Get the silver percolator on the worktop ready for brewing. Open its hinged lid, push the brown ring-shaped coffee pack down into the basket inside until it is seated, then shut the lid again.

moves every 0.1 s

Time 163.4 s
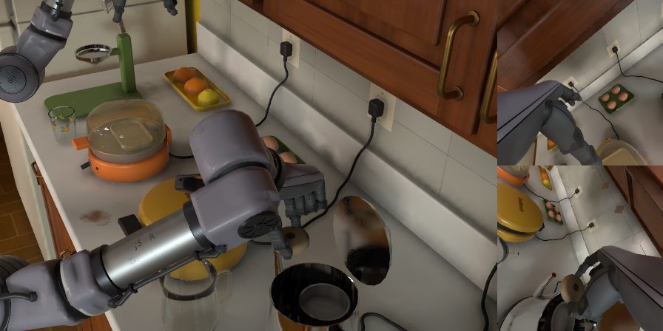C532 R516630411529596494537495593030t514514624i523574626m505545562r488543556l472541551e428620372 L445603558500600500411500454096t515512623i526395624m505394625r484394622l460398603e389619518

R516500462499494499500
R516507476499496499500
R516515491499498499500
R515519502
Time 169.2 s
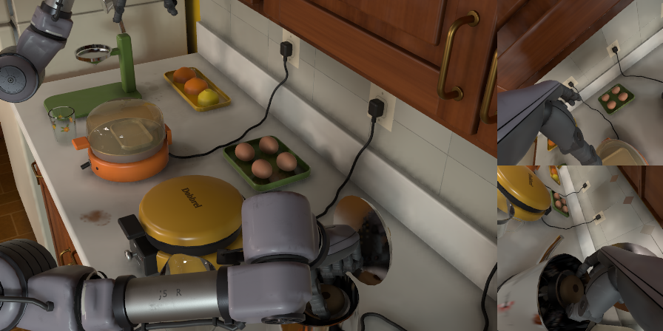C532 R526646402531595495530495595032t514512624i523573626m505545562r488543556l472541551e432619377 L445603558500600500411500454096t515512623i526395624m505394625r484394622l460398603e389619518

Rt501500500i500503500
Rt500498500i500506500
Rt501496500i501508500
Rt500496500i501509500
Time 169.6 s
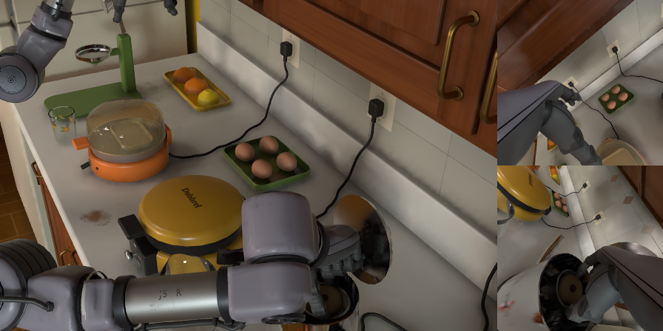C532 R526647402531595495530495595036t515509624i523575626m505545562r488543556l472541551e432620377 L445603558500600500411500454096t515512623i526395624m505394625r484394622l460398603e389619518

Rt500498500i501509500
Rt500501500
Rt500503500i501507500
Ri500501500m500499512r500497510l501497509
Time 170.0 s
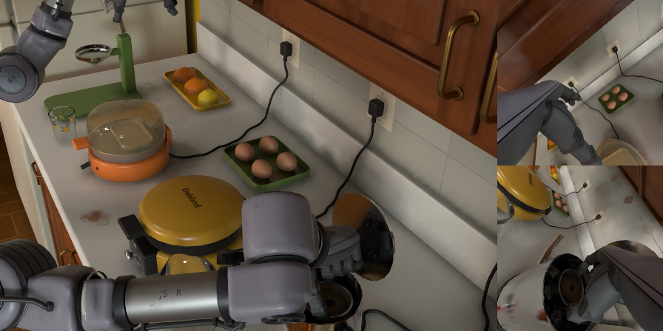C532 R526647402531595495530496595038t515509624i523579626m505545562r488543556l472540551e432620377 L445603558500600500411500454096t515512623i526395624m505394625r484394622l460398603e389619518

R500498501500499497500t500506500i499495500
R499497501499499494500t500508500i499491500m500499510
R499496500498500492500t500511500i499489500
R499496499498500492500t500511500i499488500
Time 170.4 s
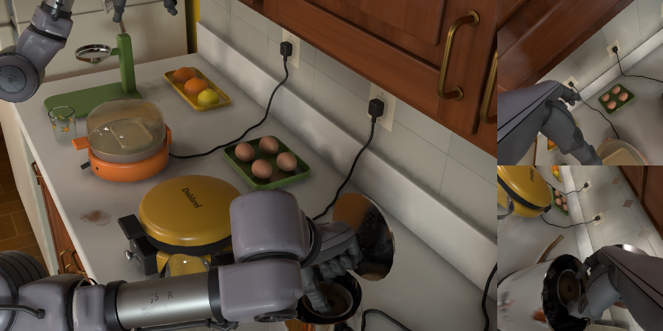C532 R527646403537593494529495595025t515517624i523571626m505543574r489540566l473537559e429622375 L445603558500600500411500454096t515512623i526395624m505394625r484394622l460398603e389619518

Rt500510500i499494500
R499499500500500498500t500510500i499496500
Rt501502500i500495499
Rt500499500i500499500
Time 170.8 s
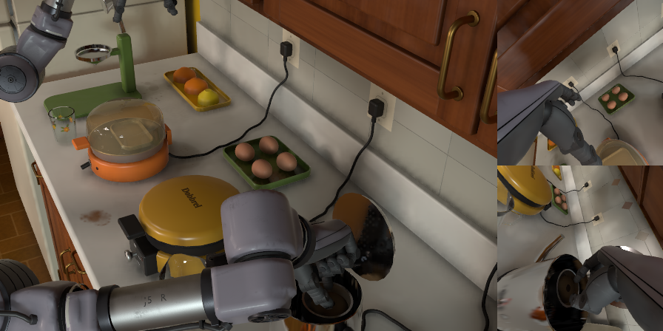C532 R526645403541591493529494595010t515528624i522563626m505543574r489540566l473538560e428623372 L445603558500600500411500454096t515512623i526395624m505394625r484394622l460398603e389619518

Rt500501500
Ri500499500
Rt501507499i500494498m500500499r500500499l500500499
Rt500502500i500501500m500501500r500500501l500501500
R500501500t500501500i500502500m500500501r500500501l500500501
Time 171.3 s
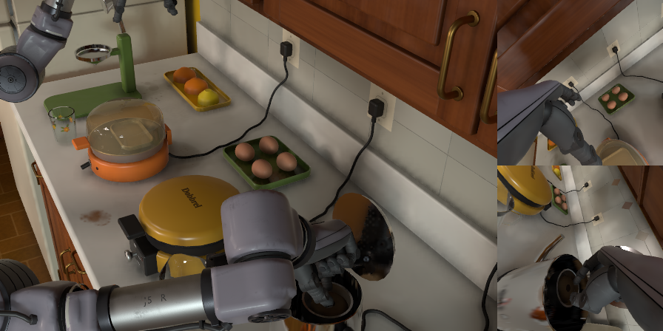C532 R526645402541591493529494595005t515531624i521559625m505544574r489540566l473538559e428623372 L445603558500600500411500454096t515512623i526395624m505394625r484394622l460398603e389619518

R500503500m500500501r500500501l500500501
R500506500
R500507500
R500506500
